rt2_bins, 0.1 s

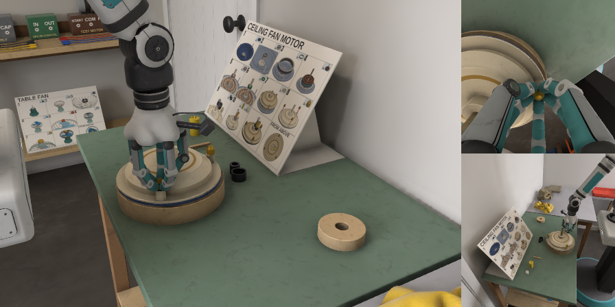R 382 58 92, 0 0 -100, -99 13 0, 14, tips 0 -15 147, 14 -5 148, 10 13 148, -8 12 147, -14 -4 147. Base. Camera 197 -640 511, 38 80 -46, 90 -43 -1

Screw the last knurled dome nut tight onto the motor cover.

0 128 128 128 128 128 87 255 128 131 128 125 130 126 126 125 127 130 125 126 128 128 127 128 128 128
